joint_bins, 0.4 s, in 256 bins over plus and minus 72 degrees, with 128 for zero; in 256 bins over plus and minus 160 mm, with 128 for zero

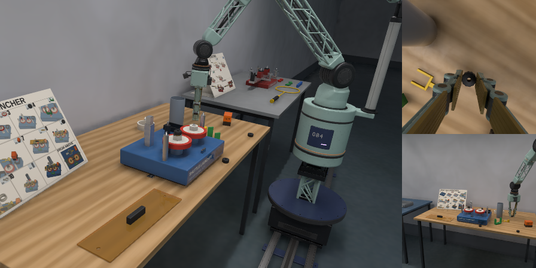R joints 51 43 104 0 33 -163, 513 -602 60, 0 -1 -100, -93 -37 0, 28. Torso joints 39. Base. Camera 1953 96 570, -85 -39 -36, -45 89 9

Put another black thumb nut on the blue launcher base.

118 124 119 128 141 130 0 128 128 128 128
